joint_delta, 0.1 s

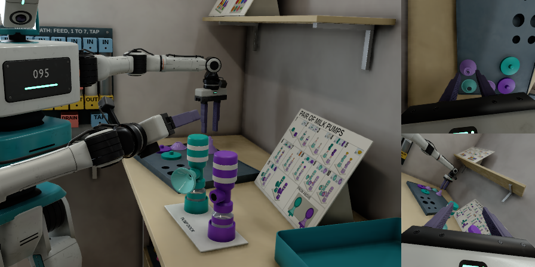R joints 56 28 -58 94 -48 39 -95, 479 110 300, 0 100 0, 88 0 48, 90. L joints 92 100 -93 59 90 -89 -64, 225 763 120, 0 0 -100, -39 -92 0, 47. Torso joints 379. Base. Camera 999 -733 529, -46 85 -25, 87 49 3

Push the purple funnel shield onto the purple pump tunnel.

R515481505469505515485501 L500500500500501500500500
